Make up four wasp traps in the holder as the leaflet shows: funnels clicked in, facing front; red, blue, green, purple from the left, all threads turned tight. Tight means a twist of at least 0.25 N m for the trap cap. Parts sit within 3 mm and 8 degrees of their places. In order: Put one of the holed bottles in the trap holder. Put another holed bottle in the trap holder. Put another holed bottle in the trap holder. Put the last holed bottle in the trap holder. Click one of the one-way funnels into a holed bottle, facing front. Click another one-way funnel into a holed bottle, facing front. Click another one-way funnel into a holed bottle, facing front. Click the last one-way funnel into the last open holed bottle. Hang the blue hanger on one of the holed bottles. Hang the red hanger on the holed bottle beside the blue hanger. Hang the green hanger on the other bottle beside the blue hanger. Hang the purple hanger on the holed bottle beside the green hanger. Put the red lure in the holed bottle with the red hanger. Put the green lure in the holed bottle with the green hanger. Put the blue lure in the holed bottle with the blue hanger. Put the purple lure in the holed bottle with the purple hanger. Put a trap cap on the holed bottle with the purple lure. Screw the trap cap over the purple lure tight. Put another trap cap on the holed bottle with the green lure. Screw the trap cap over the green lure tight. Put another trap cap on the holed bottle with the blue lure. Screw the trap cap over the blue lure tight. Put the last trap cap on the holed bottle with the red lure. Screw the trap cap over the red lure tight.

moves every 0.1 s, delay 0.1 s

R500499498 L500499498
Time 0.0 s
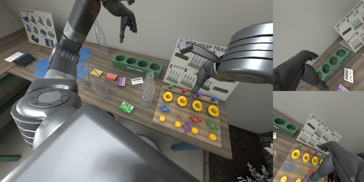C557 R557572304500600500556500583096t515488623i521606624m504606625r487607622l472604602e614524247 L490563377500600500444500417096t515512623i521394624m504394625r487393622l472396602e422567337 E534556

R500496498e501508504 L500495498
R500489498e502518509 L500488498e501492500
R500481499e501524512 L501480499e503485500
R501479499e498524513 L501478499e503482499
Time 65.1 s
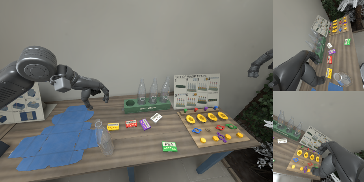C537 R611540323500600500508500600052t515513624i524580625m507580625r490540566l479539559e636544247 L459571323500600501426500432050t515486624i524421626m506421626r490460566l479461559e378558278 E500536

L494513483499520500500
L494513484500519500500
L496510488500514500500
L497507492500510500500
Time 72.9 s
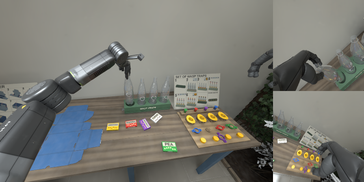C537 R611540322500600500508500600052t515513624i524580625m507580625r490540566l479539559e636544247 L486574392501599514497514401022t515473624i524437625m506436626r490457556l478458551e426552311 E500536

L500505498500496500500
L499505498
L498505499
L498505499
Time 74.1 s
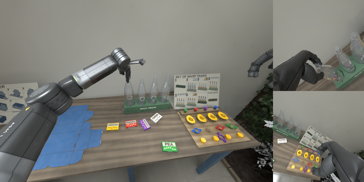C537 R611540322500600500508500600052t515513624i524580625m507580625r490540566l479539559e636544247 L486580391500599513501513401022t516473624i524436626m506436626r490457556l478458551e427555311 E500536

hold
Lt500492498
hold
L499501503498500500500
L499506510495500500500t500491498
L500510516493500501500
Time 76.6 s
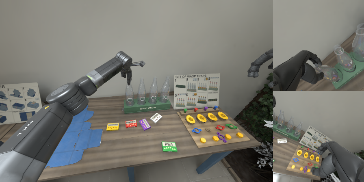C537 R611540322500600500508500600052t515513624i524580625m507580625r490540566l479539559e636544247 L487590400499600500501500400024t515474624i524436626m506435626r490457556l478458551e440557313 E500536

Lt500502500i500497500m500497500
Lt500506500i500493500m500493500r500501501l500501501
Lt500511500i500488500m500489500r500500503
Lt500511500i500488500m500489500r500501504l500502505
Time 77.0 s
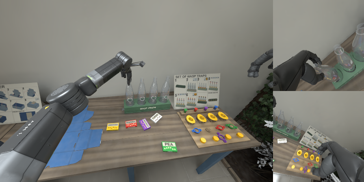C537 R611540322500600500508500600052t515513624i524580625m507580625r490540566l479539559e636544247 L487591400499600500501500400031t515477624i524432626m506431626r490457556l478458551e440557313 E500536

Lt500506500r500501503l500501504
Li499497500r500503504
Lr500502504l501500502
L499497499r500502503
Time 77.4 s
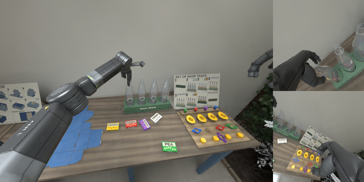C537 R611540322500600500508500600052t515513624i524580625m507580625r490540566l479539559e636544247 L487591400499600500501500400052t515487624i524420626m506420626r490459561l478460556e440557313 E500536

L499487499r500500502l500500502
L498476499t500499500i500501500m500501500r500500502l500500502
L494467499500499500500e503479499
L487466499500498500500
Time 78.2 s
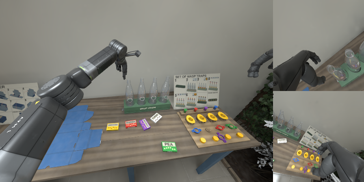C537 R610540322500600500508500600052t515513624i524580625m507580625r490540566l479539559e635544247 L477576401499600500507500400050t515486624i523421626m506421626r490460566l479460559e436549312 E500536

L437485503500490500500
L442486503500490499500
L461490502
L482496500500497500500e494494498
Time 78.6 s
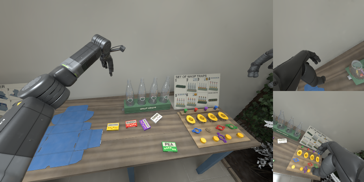C537 R611540322500600500508500600052t515513624i524580625m507580625r490540566l479539559e636544247 L454571402499600500520500402050t515486624i523421626m506421626r490460566l478461560e426547310 E500536

Le499496499
hold
hold
B500498500
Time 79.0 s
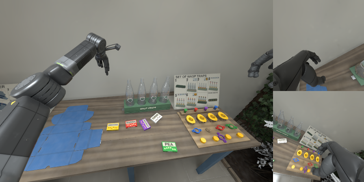C537 R611540322500600500508500600052t515513624i524580625m507580625r490540566l479539559e636544247 L450570403499600500523500403050t515486624i523421626m506421626r490460566l478461560e425545309 E500536

B500494499
B500488498
B500481497
B500474496
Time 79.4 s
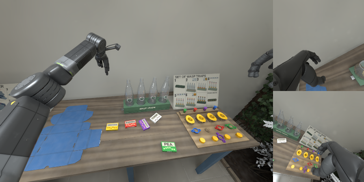C537 R611540322500600500508500600052t515513624i524580625m507580625r490540566l479539559e637544247 L450570403500600500523500403050t515486624i523421626m506421626r490460566l478461560e426545309 E500536

B500467494
B501462493
B501457493
B500452492
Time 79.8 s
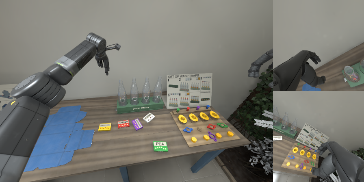C537 R611540322500600500508500600052t515513624i524580625m507580625r490540566l479539559e637544247 L450570403499600500523500403050t515486624i523421626m506421626r490460566l478461560e425545310 E500536

B500448492
B500445491
B500441490
B500439489
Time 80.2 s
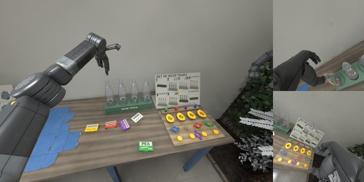C537 R611540322500600500508500600052t515513624i524580625m507580625r490540566l479539559e636544247 L450570402499600500523500403050t515486624i523421626m506421626r490460566l478461560e425545309 E500536

B501438490
B501437490
B500436490
B500437489
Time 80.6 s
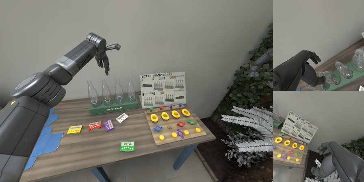C537 R611540322500600500508500600052t515513624i524580625m507580625r490540566l479539559e636544247 L450570403499600500523500403050t515486624i523421626m506421626r490460566l478461560e425545310 E500536

B500438489
B500441490
B500443491
B500447491
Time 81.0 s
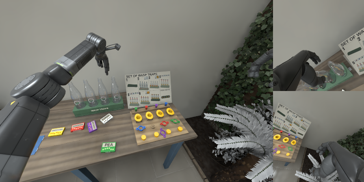C537 R611540322500600500508500600052t515513624i524580625m507580625r490540566l479539559e635544247 L449570402499600500523500403050t515486624i523421626m506421626r490460566l478461560e424545309 E500536

B501450492
B501455493
B500460494
B500466494
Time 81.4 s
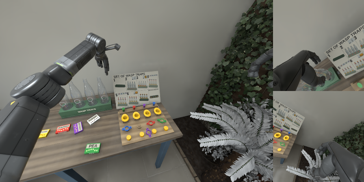C537 R610540322500600500508500600052t515513624i524580625m507580625r490540566l479539559e635544247 L449570403499600500523500403050t515486624i523421626m506421626r490460566l478461560e424545309 E500536

B500472495
B500478496
B500485498
B500492499
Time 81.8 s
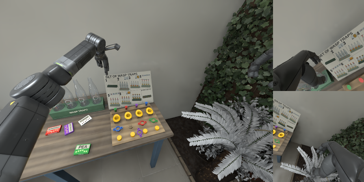C537 R610540322500600500508500600052t515513624i524580625m507580625r490540566l479539559e635543247 L449570402499600500523500403050t515486624i523421626m506421626r490460566l478461560e423546309 E500536

hold
hold
hold
hold
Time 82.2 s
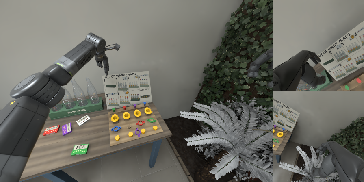C537 R610540322500600500508500600052t515513624i524580625m507580625r490540566l479539559e636543247 L449570403499600500523500403050t515486624i523421626m506421626r490460566l478461560e424546309 E500536

hold
hold
hold
hold
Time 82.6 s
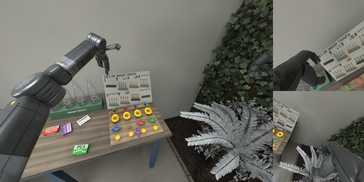C537 R611540322500600500508500600052t515513624i524580625m507580625r490540566l479539559e636544247 L450570403499600500523500403050t515486624i523421626m506421626r490460566l478461560e425545310 E500536

hold
L476502501500496500500
L453505502500492500500
L436507504500490499500
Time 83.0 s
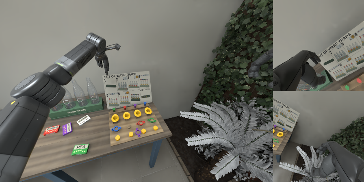C537 R611540322500600500508500600052t515513624i524580625m507580625r490540566l479539559e636544247 L448571403499600500524500403050t515486624i524421626m506421626r490460566l478461560e424546309 E500536

L434507504501490499500
L434507504501490499500
L439506503500490500500
L453504502500492500500
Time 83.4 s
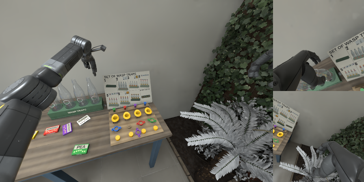C537 R611540322500600500508500600052t515513624i524580625m507580625r490540566l479539559e636544247 L424574405500600500536500407050t515486624i524421626m506421626r490460566l478461560e417547307 E500536

L470502501500495500500
L486501500
hold
L499499499
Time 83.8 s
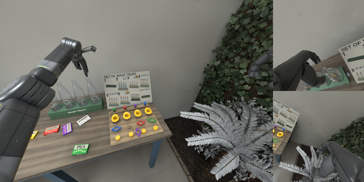C537 R611540322500600500508500600052t515513624i524580625m507580625r490540566l479539559e636544247 L410575405501600500544499410050t515486624i524421626m506421626r490460566l478461560e417546307 E500536

hold
hold
R499499499 L499506499501499501500
L500513498
L499518498
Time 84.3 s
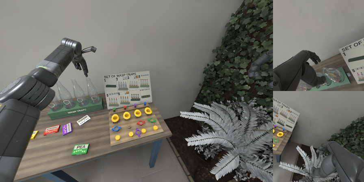C537 R611540322500600500508500600052t515513624i524580625m507580625r490540566l479539559e636544247 L410576406500600500544501410050t515486624i524421626m506421626r490460566l478461560e416547307 E500536

L499517498
L499516499e494505498
L499514499e496505499
L499508498
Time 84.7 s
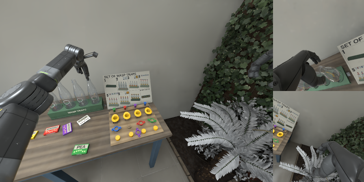C537 R611540322500600500508500600052t515513624i524580625m507580625r490540566l479539559e636544247 L411584406499600500544501410050t515486624i524421626m506421626r490460566l478461560e413551306 E500536

L499503498
hold
Lt500497500i500503500m500503500
Lt500492500i500509500m500509500
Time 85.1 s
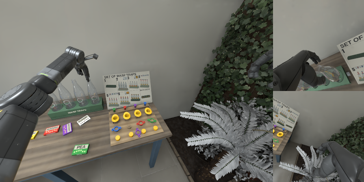C537 R611541323500600500508500600052t515513624i524580625m507580625r490540566l479539559e636544246 L410585405500600500544501410050t515486624i523421626m506421626r490460566l478461560e412552306 E500536

Lt500488500i500513500m500513500
Lt500489500i500513500m500513500
Lt500490500i500506500m500506500
Lt500499499i500502499m500502499
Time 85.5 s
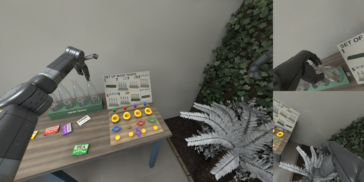C537 R611541323500600500508500600052t515513624i524580625m507580625r490540566l479539559e636544246 L410585405500600501544501410024t515474625i524435626m506435626r490460566l478461560e412552306 E500536

Lt500495499i500505499m500504499r500499499l501499498
Lt500492498i499507499m500507498r500500497
Li499506499l501500497
Lt501490497i499505498r500500497l501500497
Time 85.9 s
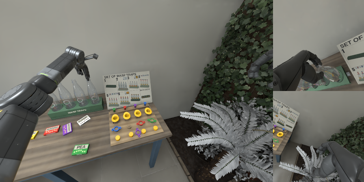C537 R611541323500600500508500600052t515513624i524580625m507580625r490540566l479539559e636544246 L410585405500600501544501410019t515472624i524438626m507438625r490460564l479460558e412552306 E500536

Li500505498m499505498r500500497
Lr500500497l500500498
Lt500490498r500500497l500500498
hold
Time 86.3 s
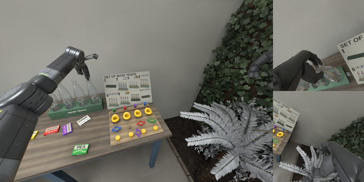C537 R611541323500600500508500600052t515513624i524580625m507580625r490540566l479539559e636544246 L410585405500600501544501410018t516471624i524438625m506438625r491460560l479461555e412552306 E500536

L499499499500503500500t500491498r500499498l500499498
L499499499500510500500
L498500499499516499500
L499499498499519499500r499499498l500499498
